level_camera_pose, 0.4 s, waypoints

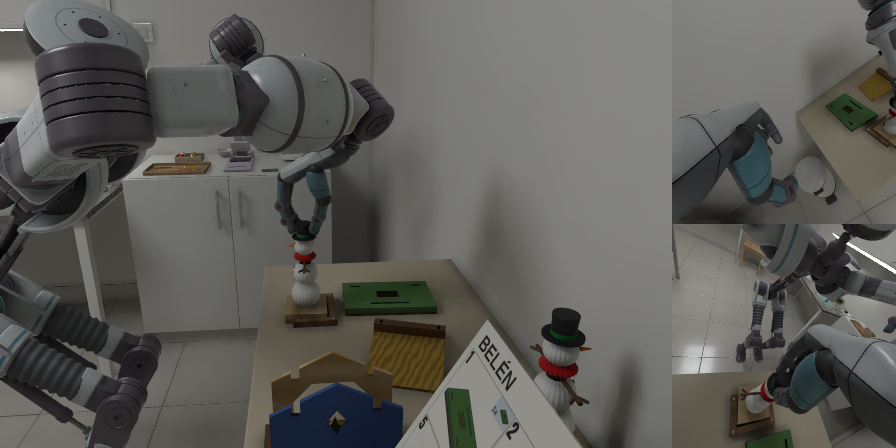R -63 326 929, 0 100 -1, -88 1 48, 22, tips 21 37 153, 33 80 154, 9 79 154. L -124 200 1231, 0 100 1, -100 0 -1, 41, tips 22 -16 147, 22 -101 148, 9 -54 93. Base. Camera 522, 0 33 94, 100 1 0
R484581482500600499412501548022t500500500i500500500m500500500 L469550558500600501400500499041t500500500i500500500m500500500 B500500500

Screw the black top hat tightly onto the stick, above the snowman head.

R484582482501600500426501567006t502516495i499491497m500492497
